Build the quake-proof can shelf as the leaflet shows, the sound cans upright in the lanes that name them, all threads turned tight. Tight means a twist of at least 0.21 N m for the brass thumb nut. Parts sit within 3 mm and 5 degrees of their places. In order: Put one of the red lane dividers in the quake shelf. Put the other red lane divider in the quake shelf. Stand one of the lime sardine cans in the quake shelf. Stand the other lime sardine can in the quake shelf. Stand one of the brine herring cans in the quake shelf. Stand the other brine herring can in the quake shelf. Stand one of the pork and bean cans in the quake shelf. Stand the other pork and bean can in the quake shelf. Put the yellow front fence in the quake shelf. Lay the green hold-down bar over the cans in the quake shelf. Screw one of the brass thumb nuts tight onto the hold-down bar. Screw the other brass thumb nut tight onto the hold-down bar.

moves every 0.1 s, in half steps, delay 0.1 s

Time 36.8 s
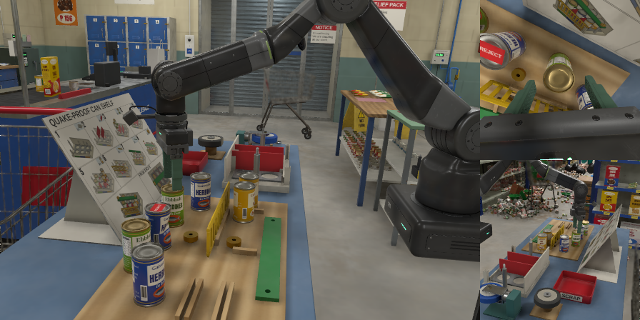C518 R464582454500600500461500592075e546479451

R502550501
R502536501500500500460
R502520501500500500460
R502504499499500502460
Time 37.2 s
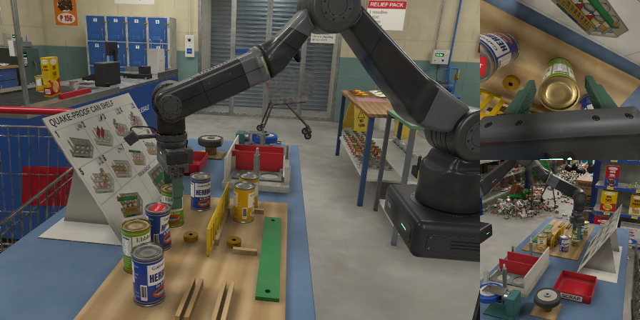C518 R464591454500600500461500592061e543483451

R502498499499500502460
R502498501500500500490
R501498502500500500490
R501498502500500500490
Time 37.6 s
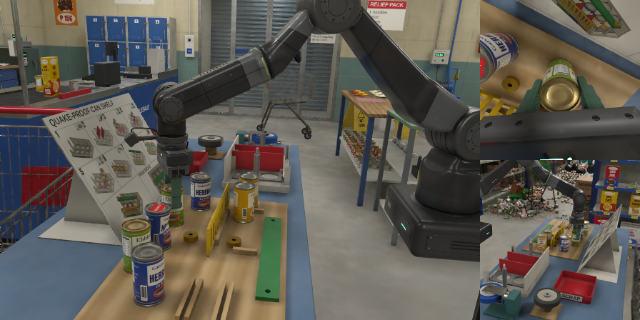C518 R464591454500600500461500592052e543483451

hold
hold
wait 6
R502478501
R502452501
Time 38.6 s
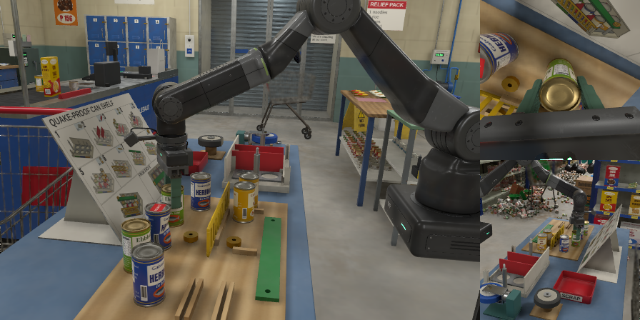C518 R464590454500600500461500592052e544482451

R507422508500498500500
R514402521500496500500
R527396542500492500500
R539408561500488500500
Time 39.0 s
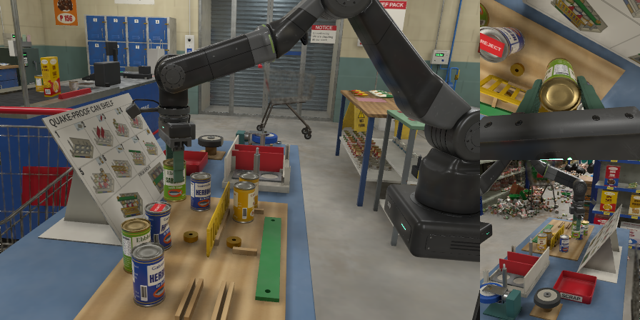C518 R467571459500600500458500591052e551472454

R547434582500482500500
R555458596500480500500
R562478605500480500500
R563488607500478500500
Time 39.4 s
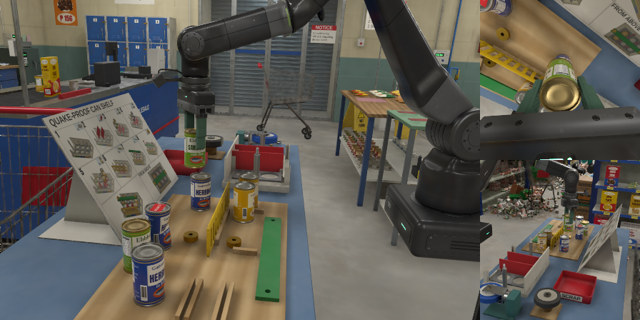C518 R480561482499600500444500583052e561462464

R563494607502478499500
R562494605502478499500
R562494605500478500500
R563494607500478500500
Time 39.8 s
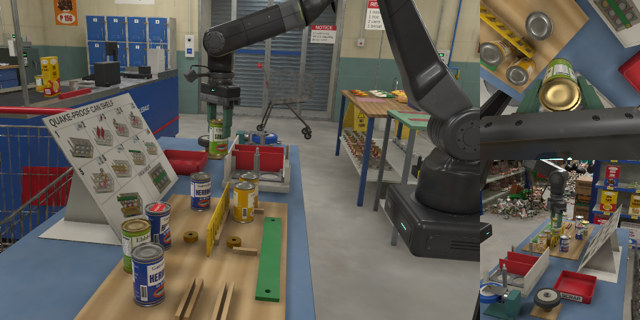C518 R493560505499600499430500572052e569457475

R563498607502478499500
R562502603502478499500
R556512592502480499500
R545524576500484500500
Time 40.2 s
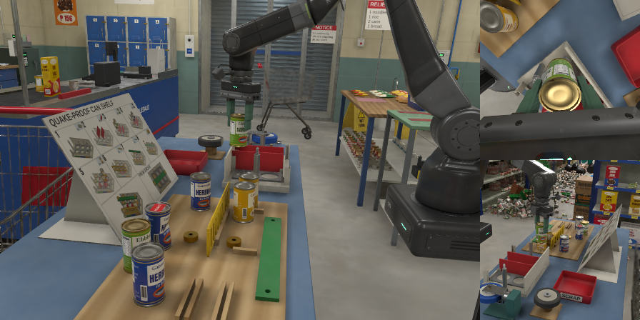C518 R505561525499600500421499561052e574455484

R528530546500490500500
R512530519
R505518503
hold
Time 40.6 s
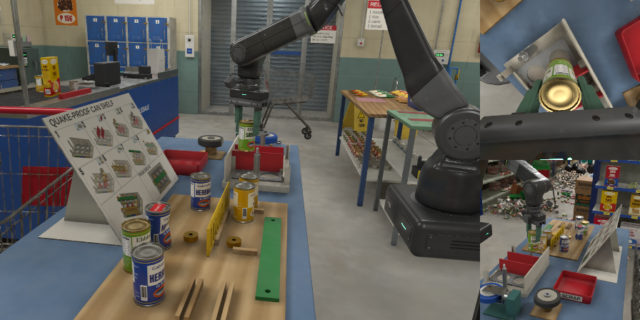C518 R508567532499600500418500557052e572457489

hold
hold
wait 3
R501496496
hold
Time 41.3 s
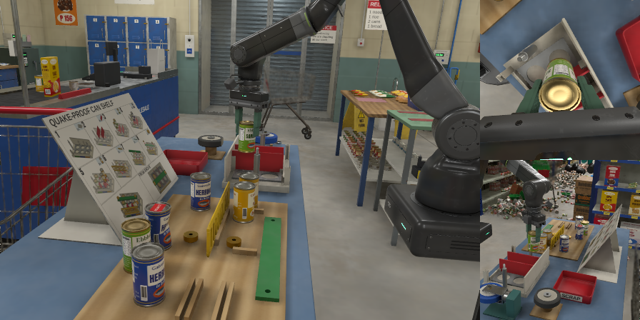C518 R508567532499600500418500557052e572457488

hold
hold
R502516499502498499500
R501534498
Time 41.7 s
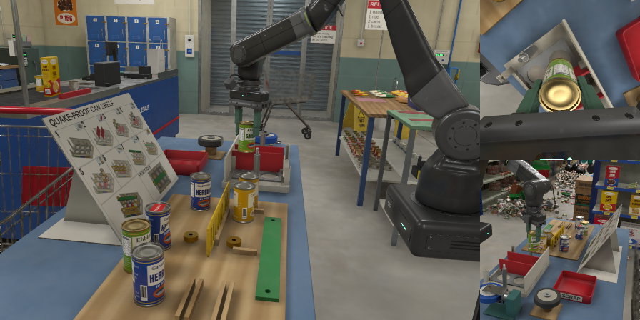C518 R508569531500600500418499557052e572458488

R501548498
R502554499
R502550499
R501540498
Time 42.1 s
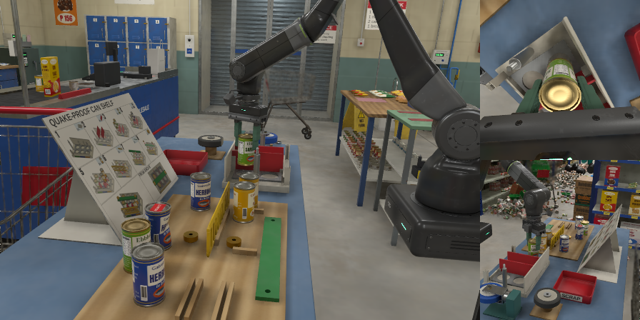C518 R508580531500600501418500557052e566462490

R501530498
R502520499
R502516499
R502514499
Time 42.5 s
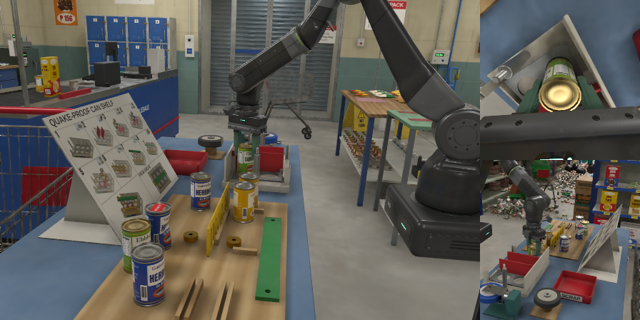C518 R508586531500600501418499557052e564464492

R501508498
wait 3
R502498499500500500510
R502498499500500500507
hold
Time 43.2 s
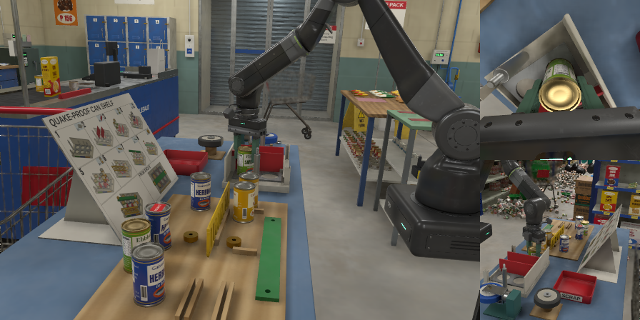C518 R508588531500600500418500557052e563465492

hold
hold
hold
R503488497
R503468497
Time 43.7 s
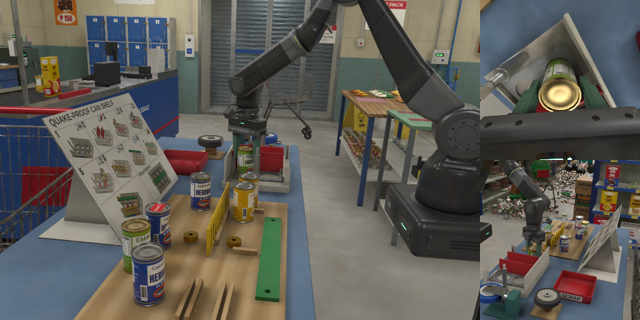C518 R508587531500600501418500557059e563465492

R501446496
R498432492
R490430472500500500516
R476438440
